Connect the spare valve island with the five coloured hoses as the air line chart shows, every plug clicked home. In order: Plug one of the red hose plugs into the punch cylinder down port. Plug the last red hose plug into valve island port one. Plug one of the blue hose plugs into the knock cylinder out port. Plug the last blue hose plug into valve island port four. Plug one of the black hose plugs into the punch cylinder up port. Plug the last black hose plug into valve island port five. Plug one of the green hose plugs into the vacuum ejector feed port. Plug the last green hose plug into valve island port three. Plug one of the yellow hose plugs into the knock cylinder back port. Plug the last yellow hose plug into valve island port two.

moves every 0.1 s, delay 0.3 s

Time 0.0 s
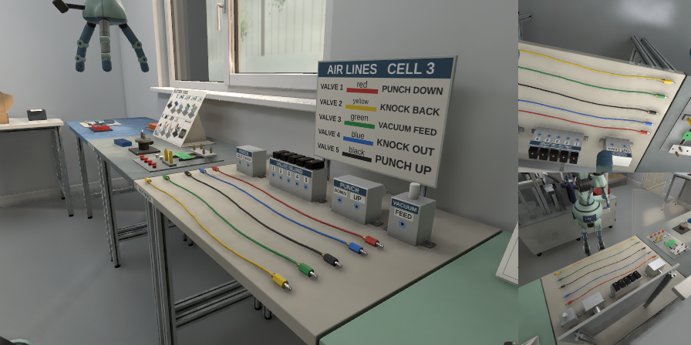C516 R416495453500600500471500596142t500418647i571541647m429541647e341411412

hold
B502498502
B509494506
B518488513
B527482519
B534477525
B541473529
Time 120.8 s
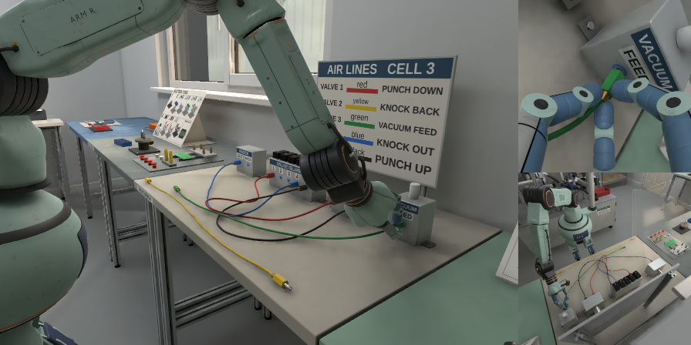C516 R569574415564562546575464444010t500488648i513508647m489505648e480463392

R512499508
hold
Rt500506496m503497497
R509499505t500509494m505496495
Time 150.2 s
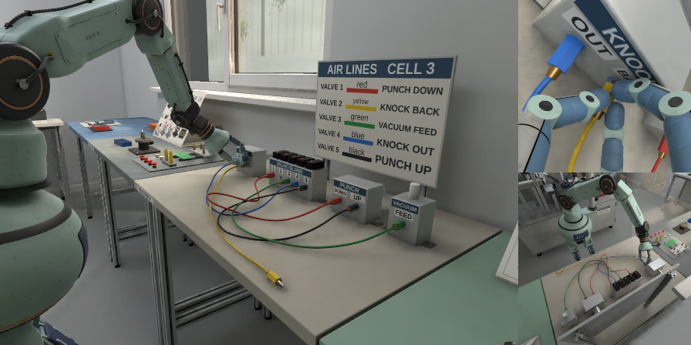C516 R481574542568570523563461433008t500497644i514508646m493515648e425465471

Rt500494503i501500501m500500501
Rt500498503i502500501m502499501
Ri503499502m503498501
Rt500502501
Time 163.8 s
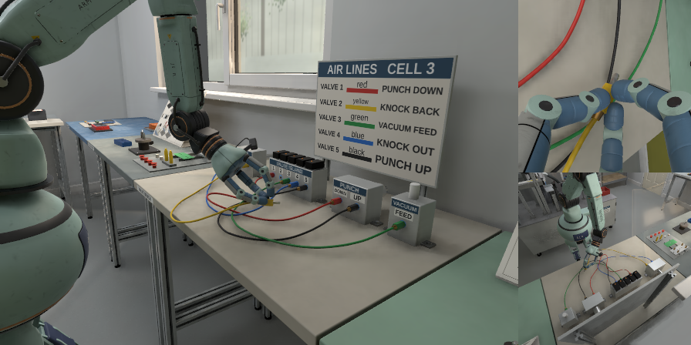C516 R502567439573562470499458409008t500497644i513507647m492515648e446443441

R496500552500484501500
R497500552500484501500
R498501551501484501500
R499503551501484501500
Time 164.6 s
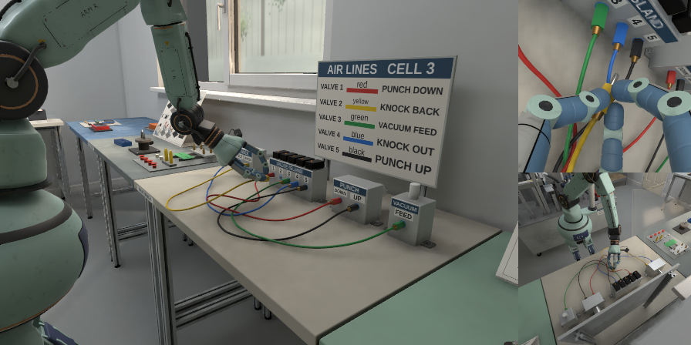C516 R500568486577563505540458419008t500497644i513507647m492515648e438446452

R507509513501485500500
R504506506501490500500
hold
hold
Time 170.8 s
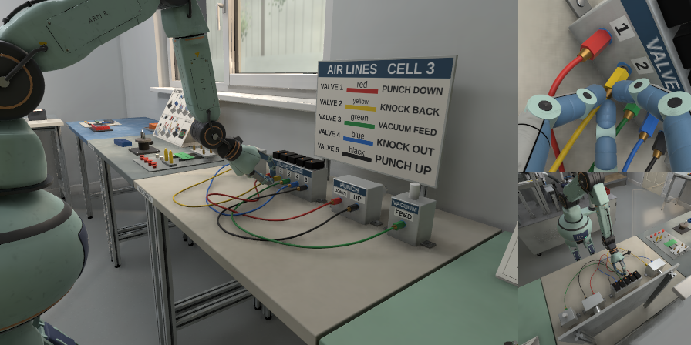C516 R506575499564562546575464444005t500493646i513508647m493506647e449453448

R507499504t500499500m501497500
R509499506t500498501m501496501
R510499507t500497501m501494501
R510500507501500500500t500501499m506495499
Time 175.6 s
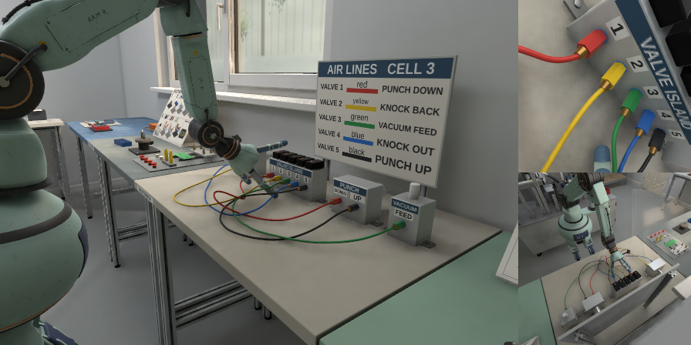C516 R506573499564561546574464444142t500416646i598559626m434534649e449452448

R487463491i486491508m496506498
R480463488t500494498i496497501m496507497
R475463484t500491497i501500498m496508497
R472465482t500487495m496508496
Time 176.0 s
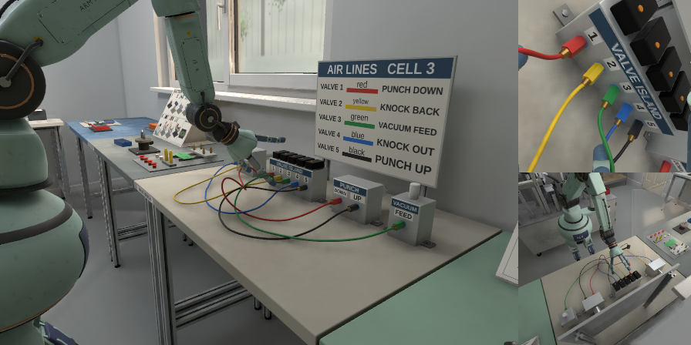C516 R504562497564561546575464444140t500425649i572542648m433534650e444443443

R474470481500500501500t500497499m496506497
R475473481t500501500m499501499
R475475482
R478479485m501498501
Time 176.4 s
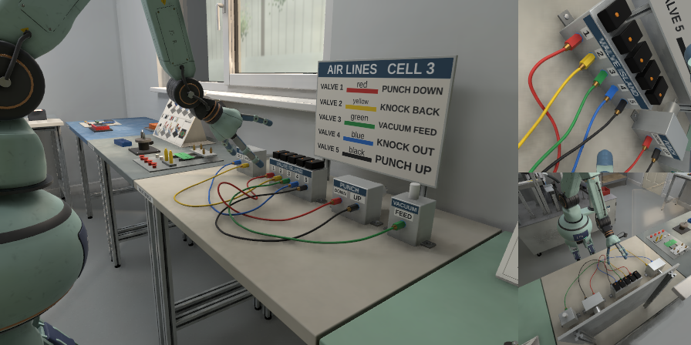C516 R493546490564561546575464444142t500416646i569540648m429542647e434429434

R483484488
R491491493
hold
hold
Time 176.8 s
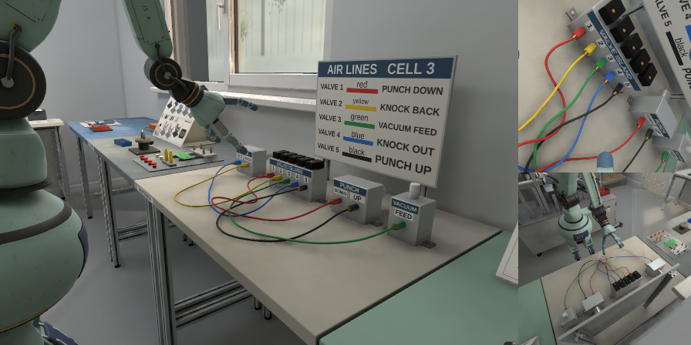C516 R483536483564562546575464444142t500418646i571541647m428542646e424419424

hold
hold
hold
hold
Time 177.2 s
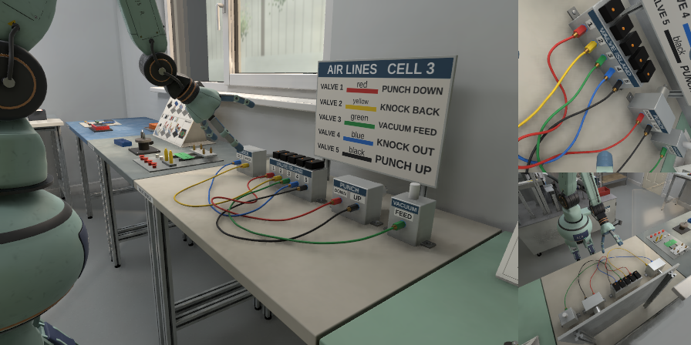C516 R482535482564562546575465444142t500418646i571541647m429541647e422417421

hold
hold
hold
hold
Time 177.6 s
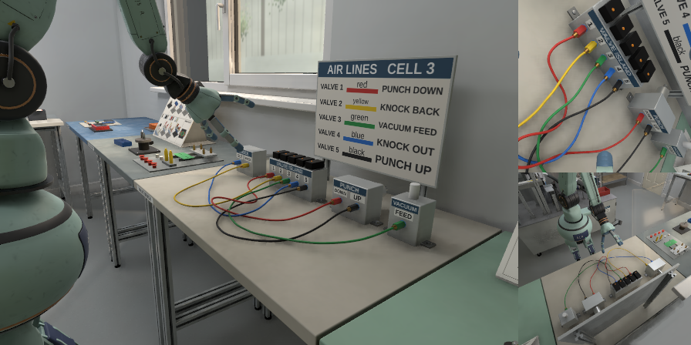C516 R482535482564562546575465444142t500418646i571541647m429541647e422417421

hold
hold
hold
hold
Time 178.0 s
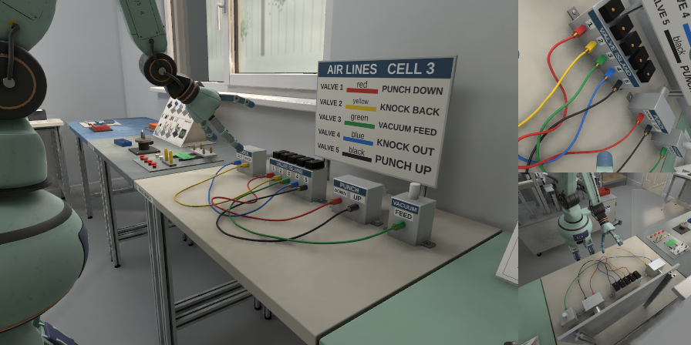C516 R482535482564562546575465444142t500418646i571541647m429541647e422417421

done
